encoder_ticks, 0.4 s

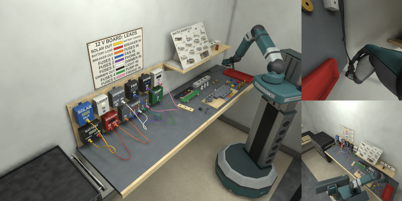R joints 95 55 100 -30 -59, -14 -653 959, -55 -43 -71, 62 -78 -1, 2, tips 18 34 106, 18 58 107, 7 45 63. Torso joints 777. Base. Camera 1297 1118 1951, -22 -79 -57, -96 27 0
3125,2673,3185,1712,1375,2,18,34,106,18,58,107,7,45,63,777,0,0,2048

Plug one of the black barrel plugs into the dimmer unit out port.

3177,2541,3412,1480,1275,0,19,50,97,21,44,99,7,45,63,777,0,0,2048
